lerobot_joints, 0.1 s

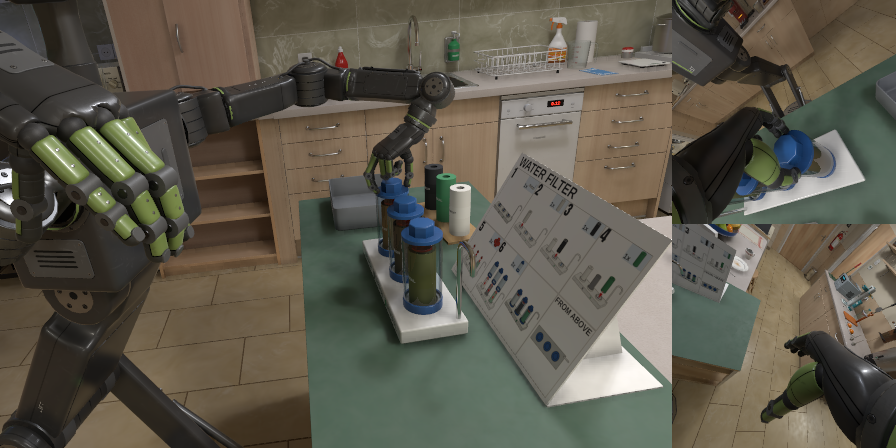R joints 39 111 6 117 112 -87 27, 309 -382 462, 0 0 -100, 100 0 0, 96, tips 15 -12 123, 21 106 124, 4 106 125, -13 107 122, -28 104 102. L joints 96 53 -101 67 120 -114 -137, 437 377 203, 0 0 -100, 91 42 0, 58, tips 15 -10 124, 24 -83 126, 6 -84 125, -10 -40 66, -22 -39 59. Torso joints 442. Base. Camera 543 -652 595, -21 88 -42, 98 19 -9
{"right_j1.pos": 38.5, "right_j2.pos": 111.0, "right_j3.pos": 5.9, "right_j4.pos": 117.0, "right_j5.pos": 112.1, "right_j6.pos": -86.9, "right_j7.pos": 27.2, "right_grip.pos": 100, "right_thumb_x.pos": 14.9, "right_thumb_y.pos": -12.0, "right_thumb_z.pos": 123.1, "right_index_x.pos": 21.1, "right_index_y.pos": 105.6, "right_index_z.pos": 124.2, "right_middle_x.pos": 3.9, "right_middle_y.pos": 106.3, "right_middle_z.pos": 125.3, "right_ring_x.pos": -12.5, "right_ring_y.pos": 106.7, "right_ring_z.pos": 121.6, "right_little_x.pos": -28.2, "right_little_y.pos": 104.4, "right_little_z.pos": 102.2, "left_j1.pos": 96.2, "left_j2.pos": 52.7, "left_j3.pos": -101.1, "left_j4.pos": 67.2, "left_j5.pos": 120.3, "left_j6.pos": -113.8, "left_j7.pos": -137.0, "left_grip.pos": 60, "left_thumb_x.pos": 15.2, "left_thumb_y.pos": -10.5, "left_thumb_z.pos": 124.2, "left_index_x.pos": 23.7, "left_index_y.pos": -82.9, "left_index_z.pos": 125.6, "left_middle_x.pos": 6.2, "left_middle_y.pos": -83.9, "left_middle_z.pos": 125.5, "left_ring_x.pos": -9.8, "left_ring_y.pos": -40.0, "left_ring_z.pos": 65.6, "left_little_x.pos": -21.7, "left_little_y.pos": -39.1, "left_little_z.pos": 59.5, "t1.pos": 441.8, "forward.pos": 0.0, "left.pos": 0.0, "turn_left.pos": 0.0}

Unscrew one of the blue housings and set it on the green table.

{"right_j1.pos": 38.4, "right_j2.pos": 111.0, "right_j3.pos": 5.9, "right_j4.pos": 117.0, "right_j5.pos": 112.0, "right_j6.pos": -86.9, "right_j7.pos": 27.2, "right_grip.pos": 100, "right_thumb_x.pos": 14.9, "right_thumb_y.pos": -12.0, "right_thumb_z.pos": 123.1, "right_index_x.pos": 21.1, "right_index_y.pos": 105.6, "right_index_z.pos": 124.3, "right_middle_x.pos": 3.9, "right_middle_y.pos": 106.3, "right_middle_z.pos": 125.3, "right_ring_x.pos": -12.6, "right_ring_y.pos": 106.7, "right_ring_z.pos": 121.6, "right_little_x.pos": -28.2, "right_little_y.pos": 104.3, "right_little_z.pos": 102.2, "left_j1.pos": 96.5, "left_j2.pos": 52.6, "left_j3.pos": -101.0, "left_j4.pos": 67.1, "left_j5.pos": 120.4, "left_j6.pos": -114.2, "left_j7.pos": -136.9, "left_grip.pos": 60, "left_thumb_x.pos": 15.3, "left_thumb_y.pos": -10.4, "left_thumb_z.pos": 124.2, "left_index_x.pos": 23.7, "left_index_y.pos": -82.4, "left_index_z.pos": 125.6, "left_middle_x.pos": 7.0, "left_middle_y.pos": -83.4, "left_middle_z.pos": 125.2, "left_ring_x.pos": -9.8, "left_ring_y.pos": -40.0, "left_ring_z.pos": 65.5, "left_little_x.pos": -21.5, "left_little_y.pos": -39.1, "left_little_z.pos": 59.4, "t1.pos": 441.8, "forward.pos": -0.2, "left.pos": 0.2, "turn_left.pos": 0.0}
